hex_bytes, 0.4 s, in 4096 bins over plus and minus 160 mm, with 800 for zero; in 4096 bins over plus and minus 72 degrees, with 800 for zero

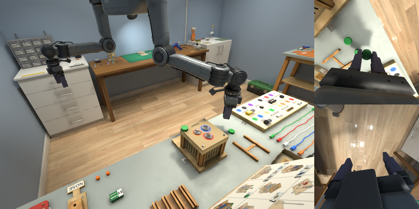R -654 392 913, 0 100 0, -76 0 65, 94. L 329 479 615, 1 100 0, 30 0 95, 29. Base. Camera 565, -3 54 84, 100 5 0

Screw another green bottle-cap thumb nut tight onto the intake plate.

80080080080080080000088452448E80F800446CCA800800800
